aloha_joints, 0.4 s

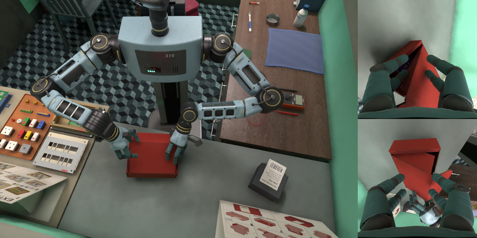R joints 77 50 -69 114 -85 87 62, 433 -115 1001, 1 31 -95, -100 0 -1, 53, tips 19 -32 131, 19 37 132, -19 33 131, -19 -33 131. L joints 70 46 -89 132 -144 71 66, 438 49 915, 55 -28 -79, 70 -35 62, 35, tips 18 26 131, 19 -25 131, -19 -28 132, -19 24 131. Torso joints 689. Base. Camera 748 105 1834, -47 -4 -88, -3 100 -3
[1.214, 0.803, -1.560, 2.309, -2.520, 1.241, 1.150, 0.31, 0.018, 0.026, 0.131, 0.019, -0.025, 0.131, -0.019, -0.028, 0.132, -0.019, 0.024, 0.131, 1.346, 0.869, -1.203, 1.983, -1.491, 1.525, 1.090, 0.47, 0.019, -0.032, 0.131, 0.019, 0.037, 0.132, -0.019, 0.033, 0.131, -0.019, -0.033, 0.131, 0.689, 0.000, 0.000, 0.000]

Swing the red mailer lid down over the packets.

[1.224, 0.758, -1.555, 2.288, -2.504, 1.301, 1.181, 0.31, 0.019, 0.026, 0.131, 0.019, -0.026, 0.131, -0.019, -0.019, 0.130, -0.019, 0.017, 0.129, 1.330, 0.878, -1.194, 1.993, -1.493, 1.500, 1.103, 0.47, 0.019, -0.032, 0.131, 0.019, 0.035, 0.131, -0.019, 0.032, 0.131, -0.019, -0.032, 0.131, 0.689, 0.000, 0.000, 0.000]
